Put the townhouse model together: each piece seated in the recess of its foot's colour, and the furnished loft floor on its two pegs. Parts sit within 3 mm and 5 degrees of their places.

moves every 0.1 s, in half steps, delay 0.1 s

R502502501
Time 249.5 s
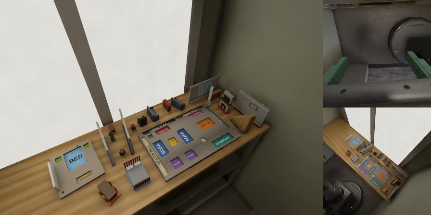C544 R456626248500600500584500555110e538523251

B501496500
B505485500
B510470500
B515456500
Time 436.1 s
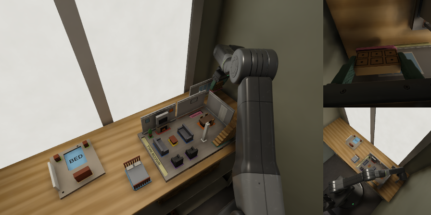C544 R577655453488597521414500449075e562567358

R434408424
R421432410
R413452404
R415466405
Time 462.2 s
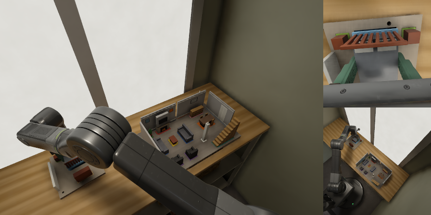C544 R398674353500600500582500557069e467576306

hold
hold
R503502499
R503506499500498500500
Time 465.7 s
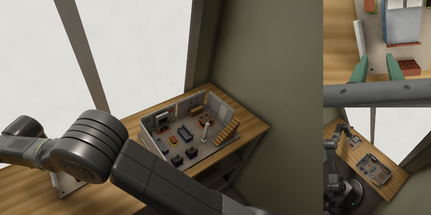C544 R394663333500600500582500557033e469566294

R478486502
R457478504
R452488504
R461510504
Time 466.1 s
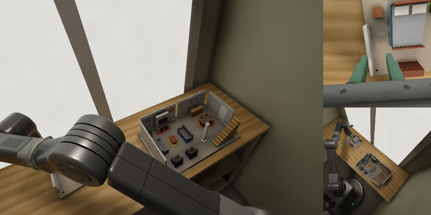C544 R388660334500600500582500557033e467570294

R473550504
R486582501
R496586500
R500568500
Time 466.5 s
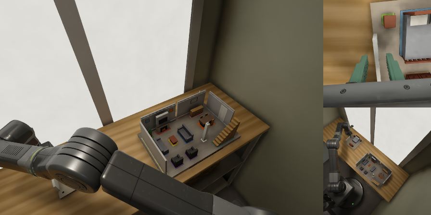C544 R383672334501600500582500557033e461580295

R500538500
hold
R503498499
R503498499500500500467
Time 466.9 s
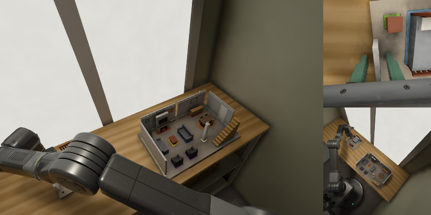C544 R383679334500600500582500557033e459585296

hold
hold
hold
hold
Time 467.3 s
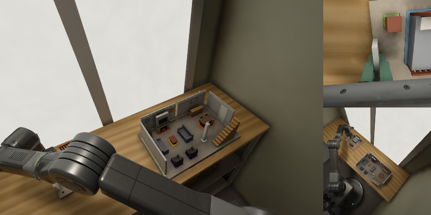C544 R383679334500600500582500557008e459585296

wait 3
R503474499
R504446500
R509420505
R513410505
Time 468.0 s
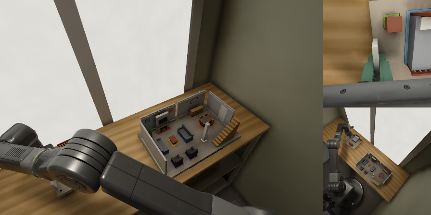C544 R383672334499600499582501557008e460582295

R523406508
R532410513
R545418517
R555426520
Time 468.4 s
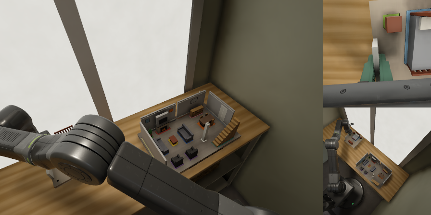C544 R388653337499600499582501557008e466571295

R566440524
R574454531501502498500
R582466533
R587476533
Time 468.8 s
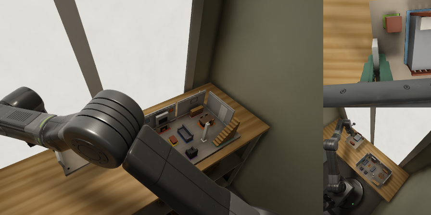C544 R402642342499600499583502556008e477558297

R587482533
R586484535502502496500
R586484535
R587484533
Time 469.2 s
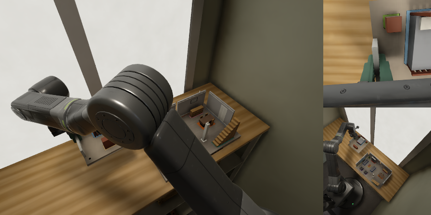C544 R420638350499600499583501556008e489547299

R589484534501502498500
R587484533
R587482533
R587482533502502496500
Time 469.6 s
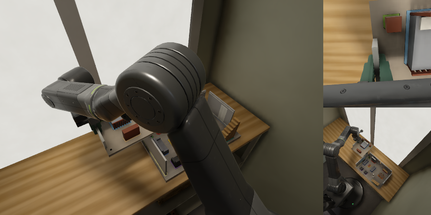C544 R438635357499600499583502555008e500539300

R586484535
R586486535
R587484533
R587484533501502498500
